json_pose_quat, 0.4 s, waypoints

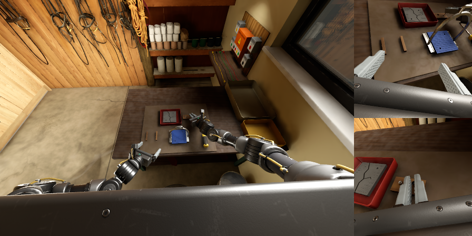R 668 -136 55, 83 33 -45, 37 -93 0, 8. L 399 145 119, 75 -33 -57, -40 -91 0, 110. Base. Head -2 55. Camera 122 -3 818, 57 -2 -82, -4 -100 0
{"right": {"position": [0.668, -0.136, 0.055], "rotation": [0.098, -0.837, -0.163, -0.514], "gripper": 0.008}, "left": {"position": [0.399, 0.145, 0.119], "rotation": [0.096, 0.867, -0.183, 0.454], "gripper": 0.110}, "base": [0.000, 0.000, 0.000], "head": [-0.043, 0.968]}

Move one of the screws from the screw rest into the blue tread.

{"right": {"position": [0.553, -0.200, 0.099], "rotation": [0.102, -0.824, -0.224, -0.510], "gripper": 0.000}, "left": {"position": [0.399, 0.144, 0.119]}}
